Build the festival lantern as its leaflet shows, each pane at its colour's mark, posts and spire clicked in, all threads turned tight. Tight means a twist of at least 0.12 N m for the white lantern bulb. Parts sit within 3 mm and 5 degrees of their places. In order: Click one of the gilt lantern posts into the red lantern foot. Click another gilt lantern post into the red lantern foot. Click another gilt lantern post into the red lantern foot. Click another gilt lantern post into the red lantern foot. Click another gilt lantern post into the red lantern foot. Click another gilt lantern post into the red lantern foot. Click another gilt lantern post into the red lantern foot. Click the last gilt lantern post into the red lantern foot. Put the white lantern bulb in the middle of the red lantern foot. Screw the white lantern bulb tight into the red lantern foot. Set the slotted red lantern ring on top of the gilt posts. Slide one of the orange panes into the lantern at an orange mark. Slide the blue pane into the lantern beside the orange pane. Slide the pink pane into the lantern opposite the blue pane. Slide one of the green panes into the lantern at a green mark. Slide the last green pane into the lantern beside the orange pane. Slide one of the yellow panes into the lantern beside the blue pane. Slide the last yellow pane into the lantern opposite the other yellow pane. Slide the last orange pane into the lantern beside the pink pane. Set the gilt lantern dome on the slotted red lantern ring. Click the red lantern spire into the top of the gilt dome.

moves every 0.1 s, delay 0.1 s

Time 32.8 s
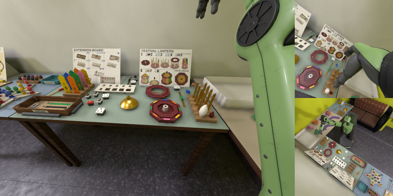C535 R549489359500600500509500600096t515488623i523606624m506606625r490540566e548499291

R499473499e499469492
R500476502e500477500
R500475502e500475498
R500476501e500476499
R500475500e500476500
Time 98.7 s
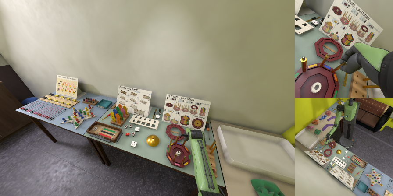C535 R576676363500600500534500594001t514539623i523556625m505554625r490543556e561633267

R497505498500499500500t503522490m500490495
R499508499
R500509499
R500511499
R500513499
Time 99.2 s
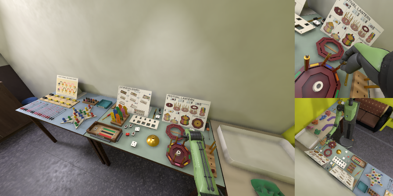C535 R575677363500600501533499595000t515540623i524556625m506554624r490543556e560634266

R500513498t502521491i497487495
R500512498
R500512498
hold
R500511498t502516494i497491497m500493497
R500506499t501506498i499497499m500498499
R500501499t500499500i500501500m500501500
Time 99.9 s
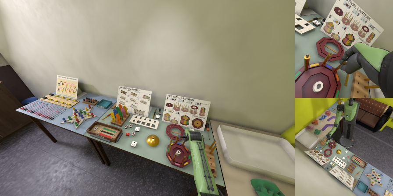C535 R575678363500600502533498595000t515540623i525556625m506553624r490543556e560634267

R500500500t500498500i500502500m500502500
Rt500497500i500503500m500503500
Rt500496500i500504500m500504500
R500498500t500494500i500505499m500508501r500498504
R500489501t500495501i499504500m501509502r500499505
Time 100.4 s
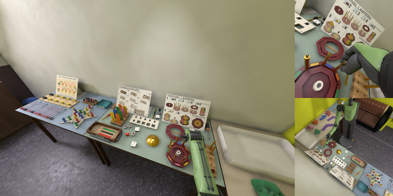C535 R575677362500600500533500595007t516536623i525560625m506556623r490543556e560634266

R501479501500501500500i499502500m501506501r500499505
R507469498499503499500m500502501r500499506
R516464494498505499500t500499500m500499500
R532468489496509498500
R547477484494513497500
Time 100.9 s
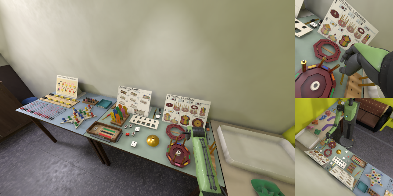C535 R578666361501600499536501593018t515531624i524564625m506564625r490540565e563633267

R557485483494517497500r500500501
R560489484496520498500
R561497485499523499500
R559504485502524500500
R552511486505522500500
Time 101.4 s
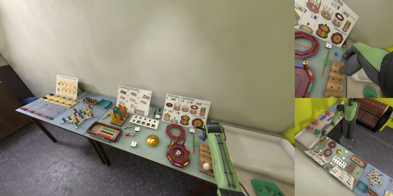C535 R605659353503600491563505577018t515530624i524564625m506563625r490540566e579627267

R542515487506519500500
R529515488506514500500
R518511491504509500500
R508506494502505500500
hold
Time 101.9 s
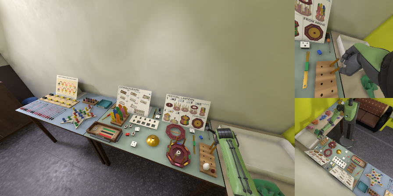C535 R624665348500600499583500555018t515530624i524564625m506563625r490540566e587625262

hold
R500500500
R500502500
R500508500500498500500
R499515500500497500500
R499519500500497500500
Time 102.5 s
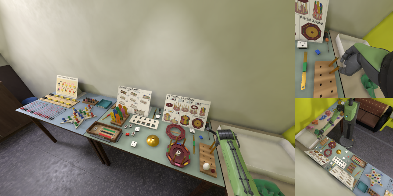C535 R625667347500600500584500554018t515530624i524564625m506563625r490540566e587625261

R500519500500497500500
R500516500500497500500
R500513500t500503500i500497500m500496500
R500508500501499500500t500504500i500496500m500495500
Ri500496500m500495500
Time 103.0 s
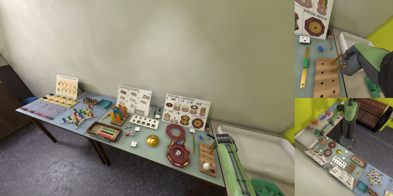C535 R625676347500600499581500558017t515531624i524563625m506562625r490540566e586626261

Rt500503500i500496500m500495500
R500500500t500503500i500496500m500495500
Rt499503500i500495500m500495500
Rt499499500i499495500m500497500
Rt500502499i499499499
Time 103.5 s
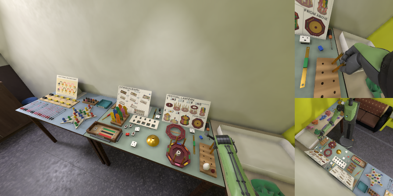C535 R625676347500600500581500559006t515535624i524557625m506555626r490540566e586626261

Rt501510497i499498499m500496498r500500498
Rt502517495i499496498m499494497r500500497
Rt502518494i499493497m499493496
R499498500i498491497m499492496r500500497
R499489500500501500500t501512496m500494497r500500497
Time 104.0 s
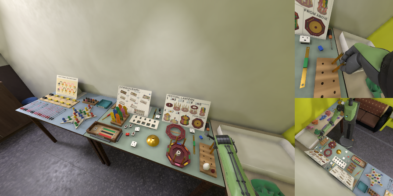C535 R625677347500600500581500559002t516538624i524557625m506553625r490540563e586626261

R499477500500503500500t500508497i497491497m500499499
R498461500499506500500r500500497
R491451499499506501500m500500501
R471458495499500501500t501510497i498490496r500501497
R451475490498493502500t501511496i498489496m500499500
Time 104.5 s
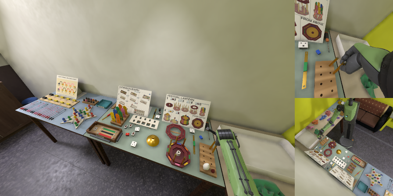C535 R623663347500600500585500553000t515539623i524557626m506550623r490540559e588624262

R439487486498487502500t501513496i498488496m500498499r500501498
R436489485499483502500t501514495r500501499
R435495485500479501500i497487495r500501499
R437502485501476500500t501515495m500497499r500501499
R445516486501476499500
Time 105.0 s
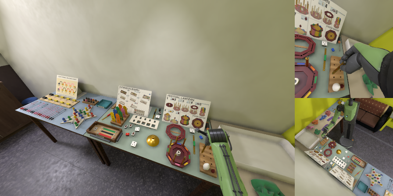C535 R595654340498600498570502571000t515539623i525557626m506550624r490542557e579632254

R456528488501478499500
R473535492501485499500
R488532497501492500500t501509497i497489496m500499500r500501500
R497525500500497500500t502510497
R498517500500498500500
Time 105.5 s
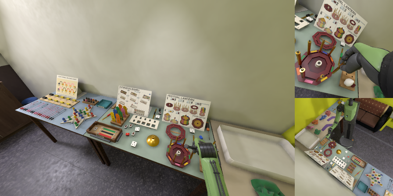C535 R578666335500600500545500589000t515539624i524557626m506550625r490543556e567639242

R499509500m501500500
hold
hold
hold
R496501501500499500500
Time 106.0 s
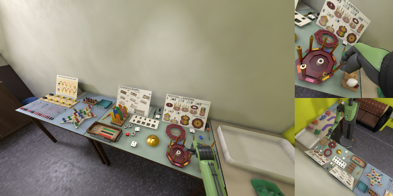C535 R577671335500600500544500590000t516538624i524557626m506550625r490543556e566640241

R493502501500497500500
R494504501
R499506501
R501506501
R502506501
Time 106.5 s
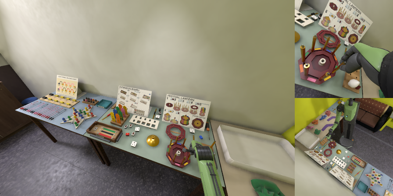C535 R576672336500600500541500591000t516538624i524557626m506550625r490543556e565640241

R502506501
R502506501
R501504501t500510496i498488495m500501500
hold
hold
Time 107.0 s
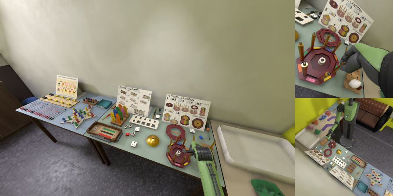C535 R577675336500600500541500591000t516539624i524557626m506550625r490543556e565640241

hold
R500499497t502512496i496488496m500499500
R499500494t502515494i496487494m500498499
R499503494i496486494
R500506496m500498499
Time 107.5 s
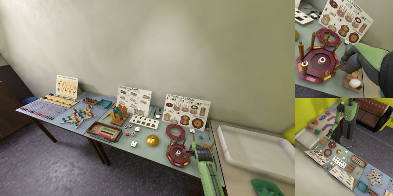C535 R577675335500600500541500591000t515539624i524557626m506550625r490543556e565640240

R500508498t503515494
R500509499
R500512499t503518493i496485494m500497499
R500514498498499500500t504520492i496483493m500497499
Rt504522491m500496499
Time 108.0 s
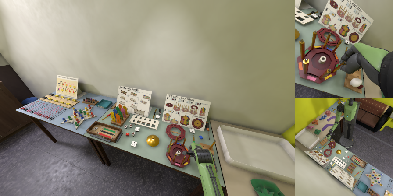C535 R577677335500600502541498591000t515539623i525556625m506549624r490543556e565640239

Rt503523490i496487495m499491495
Rt503521491
hold
Rm500493496
R502505499t503513495i497492497m500498498r500499502
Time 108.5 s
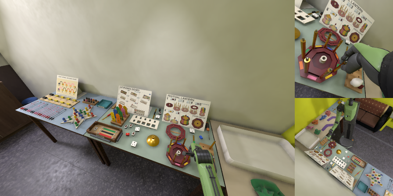C535 R576678335500600501540499592000t514541623i525556625m505548623r490543556e565640239

R501500499t502500500i499500499m501508501r500497506
R500500500499501500500t501490502i499506500m501514502r500499507
Rt501488502i499506500m501513502r500498507
R500499501500500500500t500489502i498505500m501515503r500499505
R500497502t500496500i498503499m501514503
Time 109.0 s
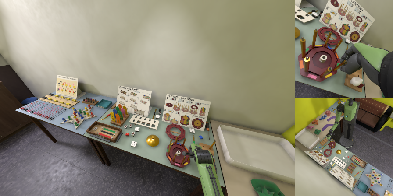C535 R576678334500600500541500591009t515534624i525562626m506555623r490541563e564640238

R500489501500501500500i499501499m500507501
R501478502500502500500i500499500m500499500
R505466508500504500500m500496499
R512462517499507500500
R528470528499511500500m500498500
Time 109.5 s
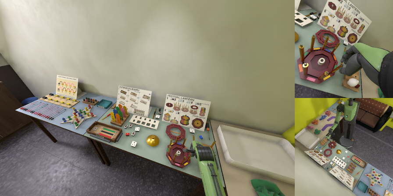C535 R577669335500600500543500590019t515530624i523563625m507565625r490540566e566640242

R543482534499514500500
R556492532499516499500
R561497525500517499500
R565502518501517499500
R565504512502516498500
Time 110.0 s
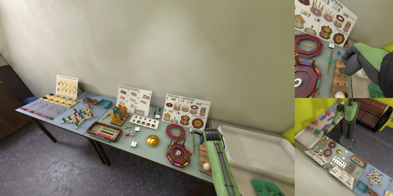C535 R598661350500600498564501577018t515530624i523563625m507563625r490540566e577631260

R559507508502514499500
R551509506501512499500
R537510506501508500500
R524508505500505501500
R511505502
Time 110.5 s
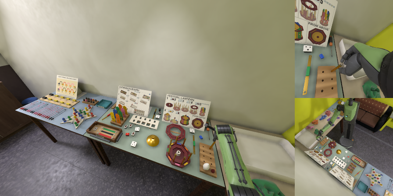C535 R625664356501600500580500560018t515530624i523563625m507563625r490540566e586621269

hold
hold
R500500499501500500500
hold
hold
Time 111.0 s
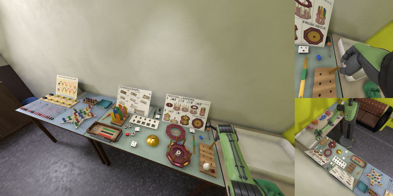C535 R628665357500600500581500558018t515530624i523563625m507563625r490540566e587620271

R500508500500499500500
R500516500500498500500
R499521500500497500500
R500520501500497500500
R500517500500497500500
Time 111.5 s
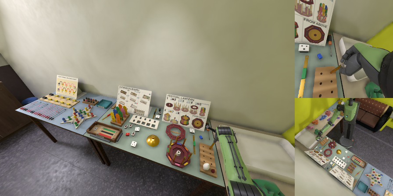C535 R628671357500600500580500560018t515530624i523563625m507563625r490540566e586621271

R500512500t500503500i500496500m500495500
R500507499t500504500i500495500
R500504499i500495500m500494500
Rt500504500i500494500m500494500
Rt500504500i500495500m500494500
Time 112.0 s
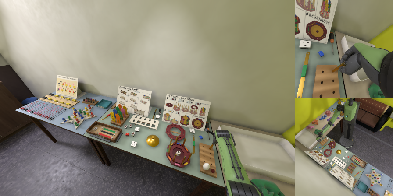C535 R628677357500600500578500562010t515534624i523559626m507558626r490540566e585621271

Rt500502501i500494500m500494500
Rt500503499i500498499m499498499
R500500500t501511496i499496498m499496497r500500498
Rt502518493i498494497m499494496r500500497
Rt502517493i498492496m500493496
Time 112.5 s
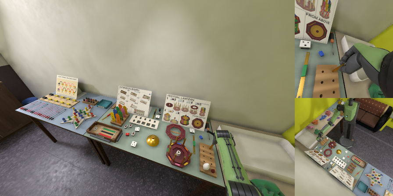C535 R628677357500600500578500562005t515535625i524555626m506554626r490540566e585621271

Rt501516494i498490496m500492496r500500497
Rr500500497
hold
R499499500r500500497
hold
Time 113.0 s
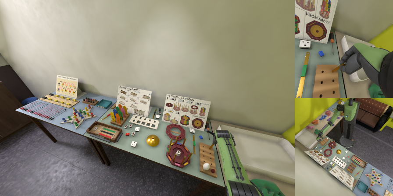C535 R628677357500600500578500562003t516537624i524555625m507554625r490540561e585621271

hold
Rr500501498
hold
hold
R499490501500501500500r500501499
R499479501500502500500
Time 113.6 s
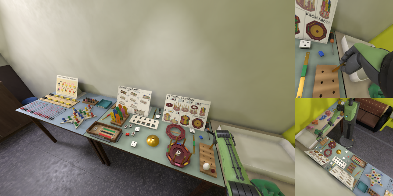C535 R628676356500600500578500562003t516536624i524555625m507554625r490541557e585621271

R498464501500504500500
R492456501r500501499
R473466501499496500500
R452485500498489500500
R440499497498484500500
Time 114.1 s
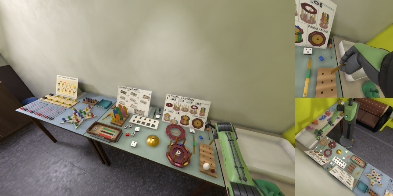C535 R621660357500600500578500563003t516537624i524555625m507554625r490543556e586621270

R439501495499482500500
R439501491500482500500
R440500488500483501500
R446505487501484501500
R455511488501486501500
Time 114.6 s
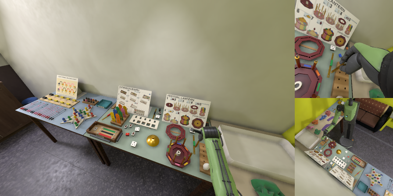C535 R591660352501600499556500583003t516537624i524555625m507554625r490543556e574631262

R472519492500491501500
R487524497500495501500
R496522500
R499515501500499501500
R499507501
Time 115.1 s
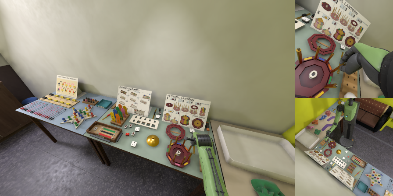C535 R582669349500600500545500589003t516537624i524555625m507554625r490543556e567636255

hold
hold
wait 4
R501500500
hold
hold
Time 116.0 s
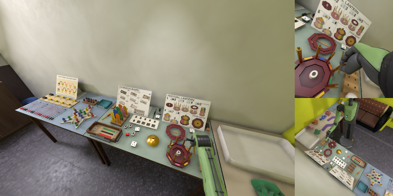C535 R582670349500600500545500589003t516537624i524555625m507554625r490543556e567637255

hold
R499502499500499500500
R499505499
R500507499
R501506500t499516494m499493497
R501505501
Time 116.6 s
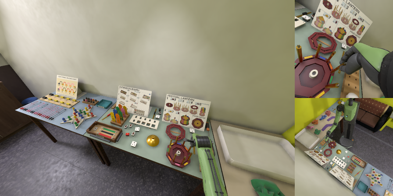C535 R582672349500600500545500589003t516537624i524555625m507554625r490543556e566637255

R502505501
R502505501
R502506501
hold
Rt502515495
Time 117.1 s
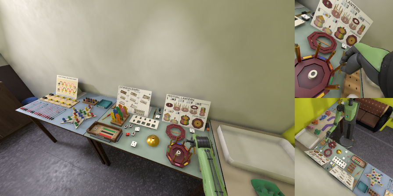C535 R583674350500600500545500589002t514537623i524554625m506554625r490543556e567637255

R501505499
hold
hold
R500501499
R500496499499501500500
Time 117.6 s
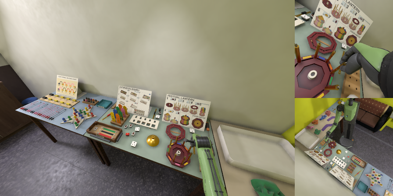C535 R583674350500600501545499589002t515537624i524554625m506554625r490543556e567637255

R500493500
R500490500
hold
R500497500
hold
